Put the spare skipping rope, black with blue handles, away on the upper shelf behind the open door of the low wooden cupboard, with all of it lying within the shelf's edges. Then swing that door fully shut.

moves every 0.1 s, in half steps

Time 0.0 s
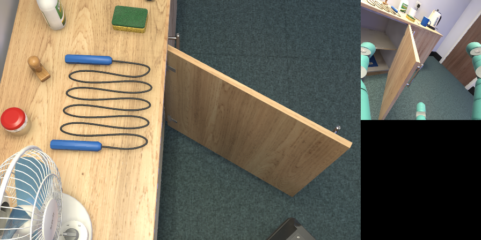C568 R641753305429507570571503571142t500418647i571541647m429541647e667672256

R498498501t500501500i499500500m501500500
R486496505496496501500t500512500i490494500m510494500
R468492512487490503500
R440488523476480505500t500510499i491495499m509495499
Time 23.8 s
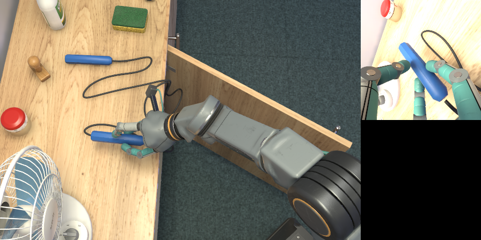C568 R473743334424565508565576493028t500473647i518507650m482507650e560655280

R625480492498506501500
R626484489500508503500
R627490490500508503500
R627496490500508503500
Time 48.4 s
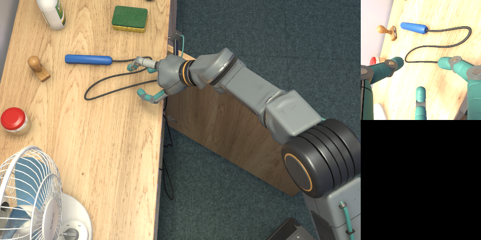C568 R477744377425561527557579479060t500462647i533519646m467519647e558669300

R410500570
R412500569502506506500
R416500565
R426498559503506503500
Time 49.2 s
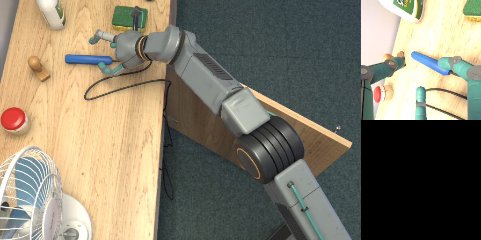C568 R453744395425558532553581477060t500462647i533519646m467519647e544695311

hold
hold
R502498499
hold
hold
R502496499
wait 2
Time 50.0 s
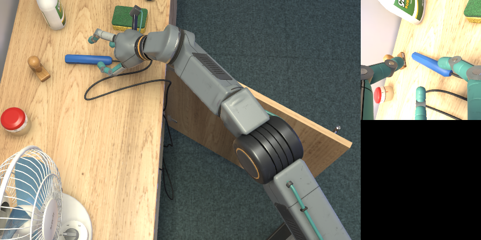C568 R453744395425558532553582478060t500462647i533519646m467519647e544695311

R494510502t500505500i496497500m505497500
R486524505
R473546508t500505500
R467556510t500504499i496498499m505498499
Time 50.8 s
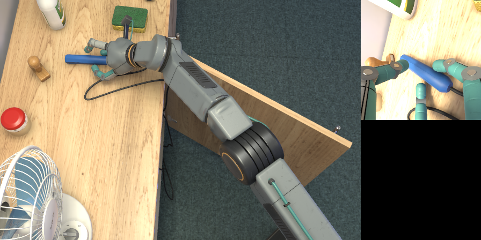C568 R446758398425558532553582477044t500470646i526515646m474515646e539711314

R498510501
Rt500499500
hold
hold
Ri491495500m509494500
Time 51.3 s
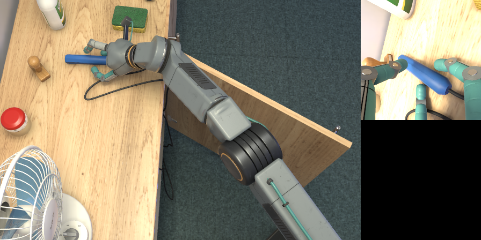C568 R446759398425558532553582478047t500468646i527516646m473516647e539713315

Ri493496502m507496502
Ri493496502m507496502
Ri493495501m508495500
Ri491494499m510494499
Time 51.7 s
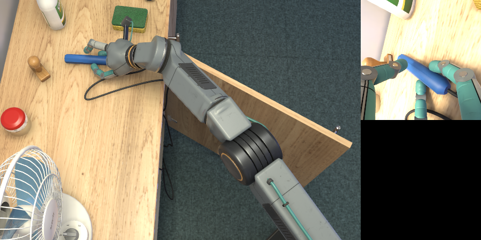C568 R446759398425558532553582478035t500468646i520511649m481510649e539713315

Ri490494498m511494498
Ri488495497m512495497
Ri488497497m513496496
Rm513498496
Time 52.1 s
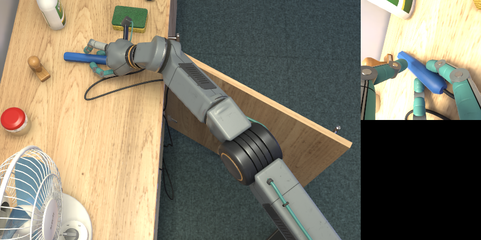C568 R446759398425558532553582478031t500468646i519508650m482507650e539713315

hold
hold
R505492496
R509484495
R519468489
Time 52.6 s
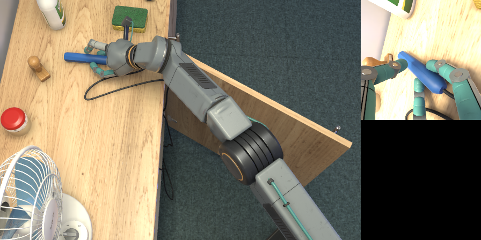C568 R446758398425558532553582478031t500468646i519508650m482507650e539711314

R531456484
R549448474
R565446468500502500500
R582452460
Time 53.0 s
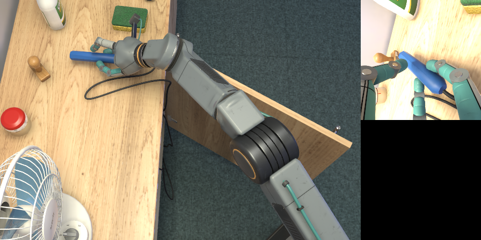C568 R453751394425557532553582478031t500468646i519508650m482507650e544695311

R595460457
R605470453499502498500
R610472452
R613474450499502498500
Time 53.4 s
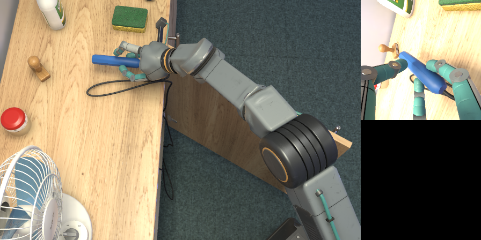C568 R471745387425557534552582477031t500468646i519508650m482507650e554676304

R613476450500502500500
R611478448500502500500
R609482445
R608486441
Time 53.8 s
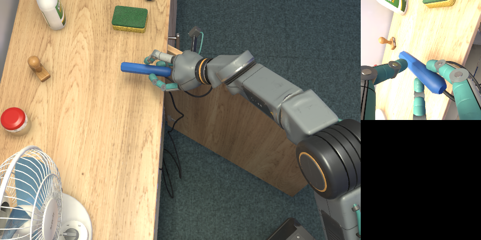C568 R490741378426557535552582476031t500468646i519508650m482507650e566663296

R605492435
R604496431
R601500428500500500500
R600500426
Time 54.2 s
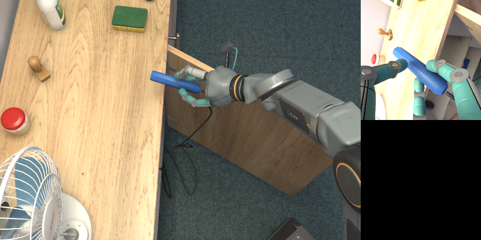C568 R509740366426557535552582476031t500468646i518508650m482507650e576654288

R600502426498500501500
R600502426
R600502426
R599500427
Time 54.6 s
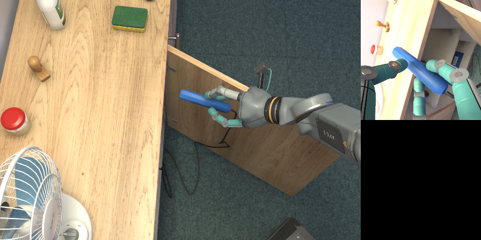C568 R527740353426556536551583476031t500468646i518508650m482507650e585647279

R597500429500498500500
R588502434
R576502444
R555500460
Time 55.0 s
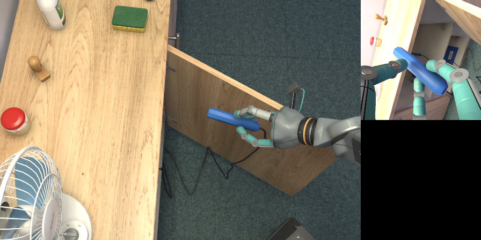C568 R543741342425556536551583476031t500468646i518508650m482507650e593644271

R534500475
R516500488
hold
R502500499
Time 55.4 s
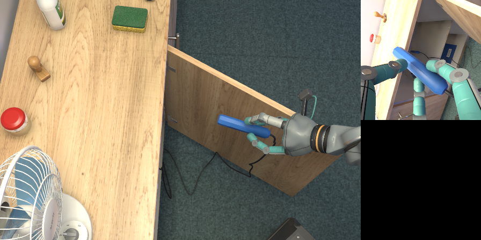C568 R547741339425556535551583476031t500468646i518508650m482507650e594643269

hold
hold
hold
hold
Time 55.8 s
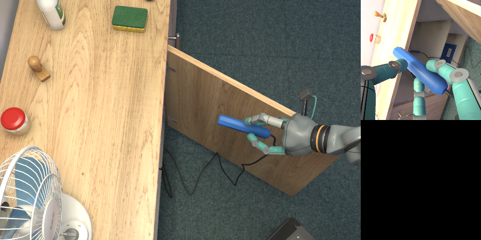C568 R547741339425556535551583476031t500468646i518508650m482507650e594643269

R498500501
hold
hold
hold
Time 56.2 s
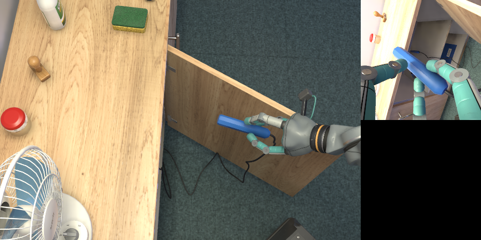C568 R547741339425556535551583476031t500468646i518508650m482507650e594643269

hold
hold
hold
hold
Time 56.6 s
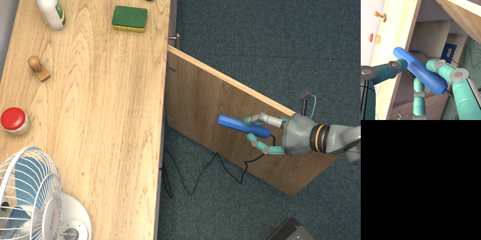C568 R547741339425556535551583476031t500468646i518508650m482507650e594643269

hold
hold
R500502500
R500508500e501510502
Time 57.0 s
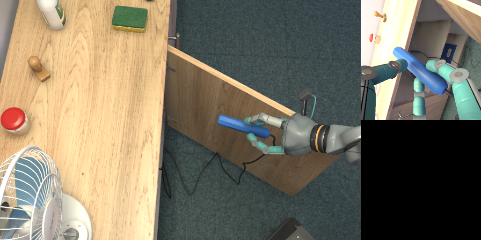C568 R547741339425556535551583476031t500468646i518508650m482507650e594643270

R500518500e500520500
R500530500e502534499
R500540500e502544499
R500550500e500550503
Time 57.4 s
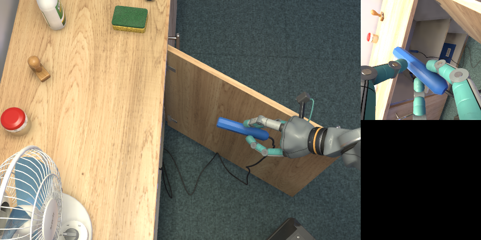C568 R547746339425556535551583476031t500468646i518508650m482507650e594648270

R500560500e501554510
R500560500e501554510
R500556500e500552506
R500550500e501550502
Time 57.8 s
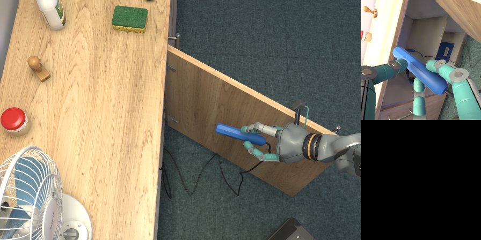C568 R547757339425556535551583476031t500468646i518508650m482507650e594657271

R500546500e502550499
R500548500e502550499
R500550500e500552500
R500548500e502552499
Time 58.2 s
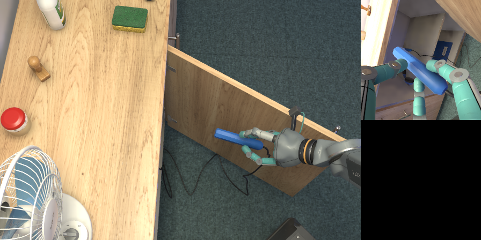C568 R547766339425556535551583476031t500468646i518508650m482507650e594666271

R500550500e500552500
R500548500e502550499
R500550500e501550502
R502548499e500550500
